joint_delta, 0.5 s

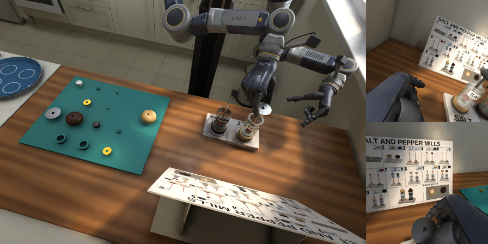R joints -31 65 -61 62 8 -94 120, 504 230 1031, 27 39 -88, 82 -58 0, 29, tips 15 16 124, 15 76 125, 7 45 63, -10 43 56, -22 42 51. L joints 79 15 -18 84 71 -93 -12, 403 391 950, 30 -81 -50, -94 -34 0, 72, tips 15 12 123, 15 -106 124, 6 -44 74, -10 -40 66, -22 -39 59. Torso joints 652. Base. Camera 928 48 1463, -57 -8 -82, -24 97 7

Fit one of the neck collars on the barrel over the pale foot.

R508468523487514543509485t501518497i502483497m500500500r500499500l501500500 L500500500500500500500499t500500500i500500500m500500500r500500500l500500501 B500500500
